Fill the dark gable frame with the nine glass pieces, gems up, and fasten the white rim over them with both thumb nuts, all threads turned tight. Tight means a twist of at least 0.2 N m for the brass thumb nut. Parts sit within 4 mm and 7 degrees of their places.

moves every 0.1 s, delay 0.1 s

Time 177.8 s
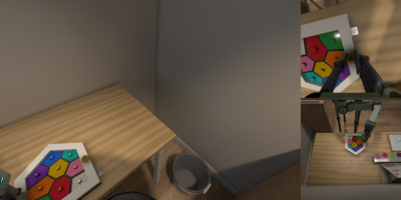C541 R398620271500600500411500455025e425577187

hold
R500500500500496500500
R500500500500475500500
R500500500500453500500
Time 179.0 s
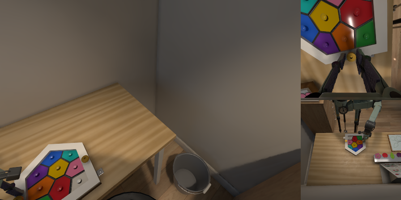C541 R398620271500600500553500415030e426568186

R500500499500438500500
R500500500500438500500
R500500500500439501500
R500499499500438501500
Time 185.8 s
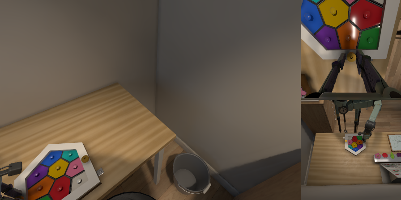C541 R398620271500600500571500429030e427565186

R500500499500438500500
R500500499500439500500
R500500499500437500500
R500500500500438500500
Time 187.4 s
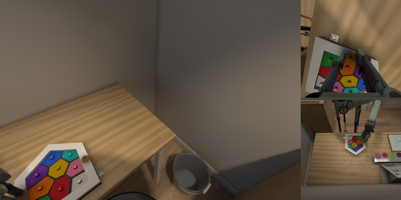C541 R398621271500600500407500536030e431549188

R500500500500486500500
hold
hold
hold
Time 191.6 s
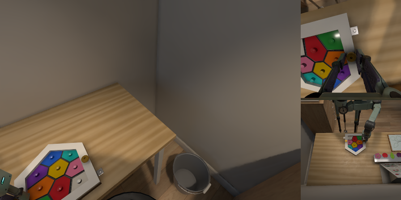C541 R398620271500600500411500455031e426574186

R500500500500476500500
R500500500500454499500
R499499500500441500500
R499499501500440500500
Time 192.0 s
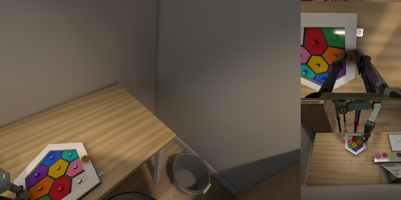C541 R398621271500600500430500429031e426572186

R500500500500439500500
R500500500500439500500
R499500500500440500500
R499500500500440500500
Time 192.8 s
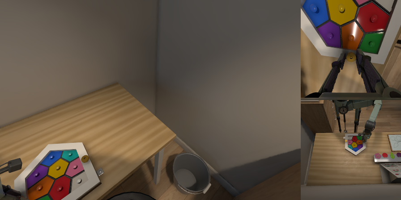C541 R398620271500600500582500442031e428562186

R500500499500441500500
R500499499500440500500
R500499500500439501500
R500500500500440500500
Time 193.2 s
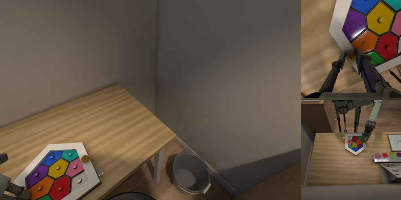C541 R397620271500600500597500524031e430555187

R501500500500440500500e504488500
R500500500500441500500e501497499
R501500500500440500500e501498500
R500500500500444500482e499506498
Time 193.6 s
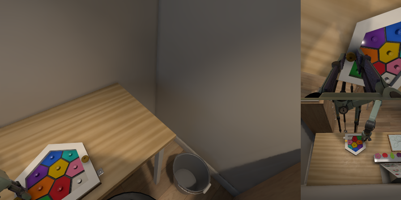C541 R398621271500600500545500589031e431551188

R500500500500463500500
R500500500
hold
hold
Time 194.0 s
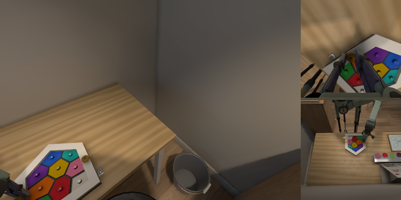C541 R398621271500600500492500600024e431552187

hold
R500500501500504500500
R500500501500525500500
R500500501500547500500
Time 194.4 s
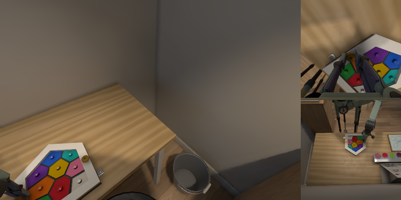C541 R398621271500600500494500600023e431552187

R500500501500560500500
R500500501500562500500e495521497
R500500501500564500500
R500500501500563500500
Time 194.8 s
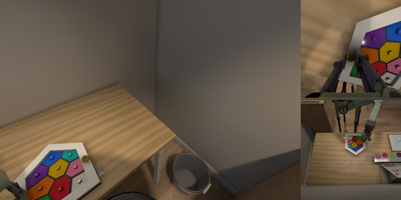C541 R398621271500600500564500577023e429558186

R500500501500563500500
R500500501500562500500
R500500501500562500500
R500500501500562500500
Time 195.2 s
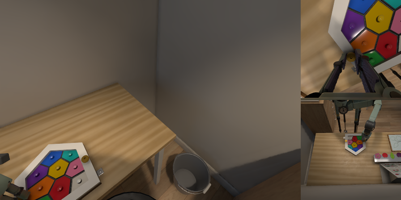C541 R397621271500600500600500498023e428565186

R500500500500563500500
R500500500500563500500
R500500500500562500500
R500501500500559500500
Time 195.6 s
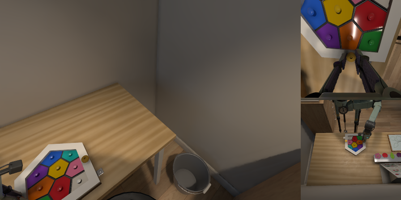C541 R398621271500600500562500421024e427570186

R499501501500538500500
R499501501500516500500
hold
hold
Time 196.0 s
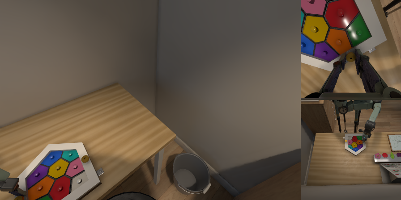C541 R398621271500600500511500401024e426573186

R500501501500513500500
R501501501500527500500
R501501500500533500500e502491499
R500501500500532500500
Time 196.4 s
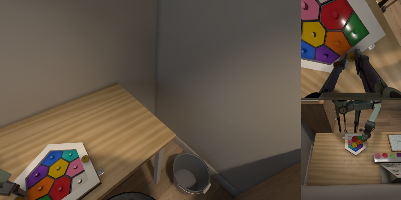C541 R398621271500600500492500400024e426574187

R500501500500520500500
R500501501500509500500
hold
hold
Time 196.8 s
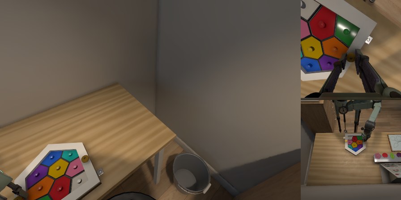C541 R398621271500600500463500407023e426571186

R499500501500517500500
R499500501500530500500
R500500501501525500500
hold
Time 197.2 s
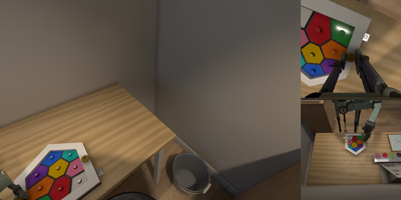C541 R398621271500600499444499417024e426572187

hold
hold
R501500500500500500513
hold
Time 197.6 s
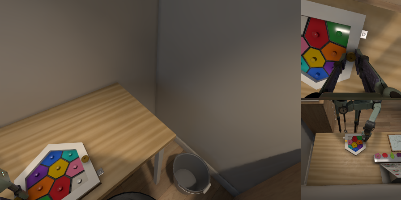C541 R398621271500600500437500422023e426573186

hold
R500500500
hold
hold
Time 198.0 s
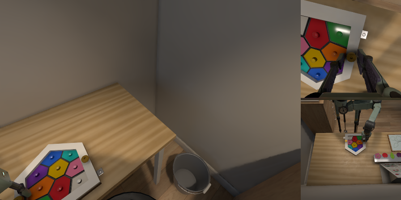C541 R398621271500600500437500422036e426573186

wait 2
R500490500
R500479500500497500540
R500475500502488502540
R500477501503478504540
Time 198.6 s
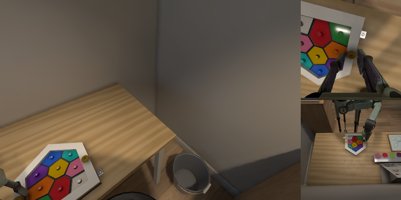C541 R398615271499600500440500420038e426571187

R500480501504473505540
R500481502505471505540
R501482503506471504540e510484492
R501483503507471504540
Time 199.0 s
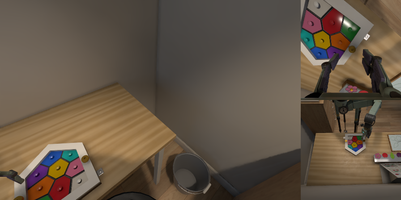C541 R398607272491599505474502403070e429565185

R501483504508470504540
R502485504508471503537e505497496
R502486504508471502500e502502497
R503487505509471502500e500505499
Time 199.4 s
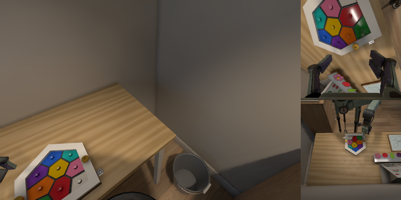C541 R399600273483598510517513402105e432560182

R503487506509471501500
R504487507509471500500e501495501
R504487507509471499500e499497502
R504488508510471500500
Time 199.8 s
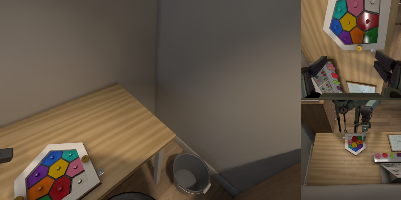C541 R400594276476596514554525420120e433560182

R504489508511471500500e501496500
R505489509512472501500e500499500
R506491510513473501500
R506491511514473501500e501499498
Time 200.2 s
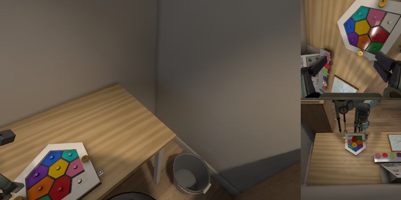C541 R402590280469593518581536453120e433558183

R506492511515474502500e499503500
R507493512516474502500e498503501
R507494513517475501500e501498499
R508494513517475500500e501493501
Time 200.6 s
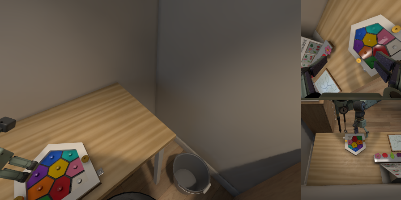C541 R405587284459588524590544495120e432559183

R509495514518475499500
R509496516517476498500
R509497515515479498500
R509498513513483498500e491499510
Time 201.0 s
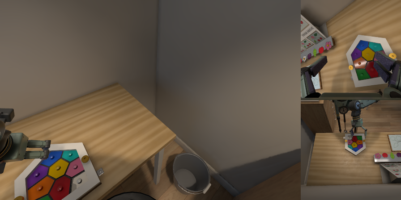C541 R408585291450582529585538537120e432555184

R506499510510488498500e490505509
R504500507507493499500
R502500504
R501500501501499500500
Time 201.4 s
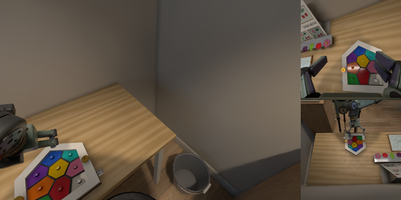C541 R411584294447579531578531554120e429555188

hold
hold
hold
hold
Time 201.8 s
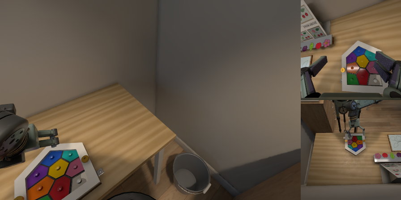C541 R411584294447579531578531555120e429555188

hold
hold
hold
hold
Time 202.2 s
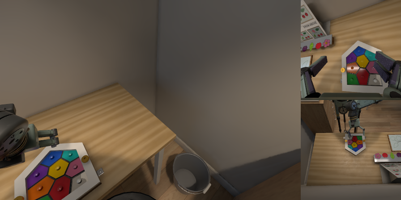C541 R411584294447579531578531555120e429555188

done
